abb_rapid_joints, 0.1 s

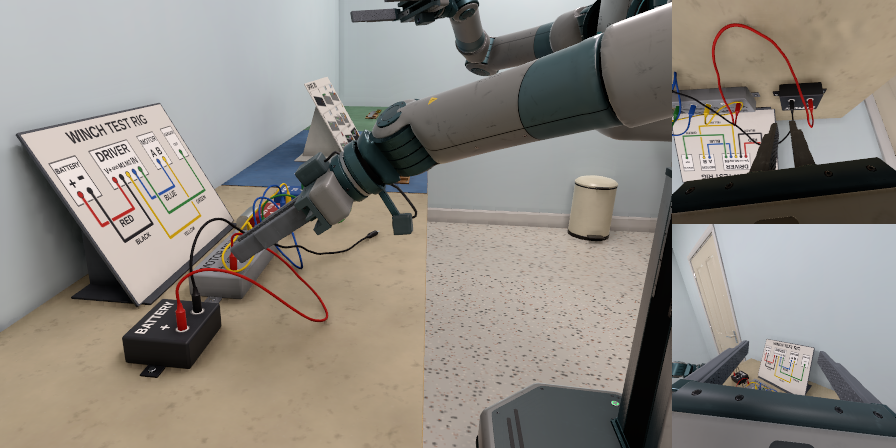R joints 69 58 -51 140 39 -46 -112, 591 -116 1267, 74 66 -7, 63 -73 -25, 128. L joints 81 81 -103 112 27 -33 76, 662 512 934, 81 -1 -58, -6 99 -10, 21. Torso joints 710. Camera 410 1128 1187, 20 -93 -32, -98 -21 0
T_ROB_R: MoveAbsJ [69.0,57.7,-50.6,140.0,39.3,-45.9,-111.8], vmax, fine, tool0;
T_ROB_R: g_MoveTo 128.0;
T_ROB_L: MoveAbsJ [81.3,80.8,-102.9,112.0,26.5,-33.0,76.0], vmax, fine, tool0;
T_ROB_L: g_MoveTo 20.5;
Set_torso [710.4];

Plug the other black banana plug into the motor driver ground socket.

T_ROB_R: MoveAbsJ [68.9,57.6,-50.6,139.9,39.3,-45.8,-111.9], vmax, fine, tool0;
T_ROB_L: MoveAbsJ [85.9,81.0,-105.3,112.7,51.0,-26.0,70.0], vmax, fine, tool0;
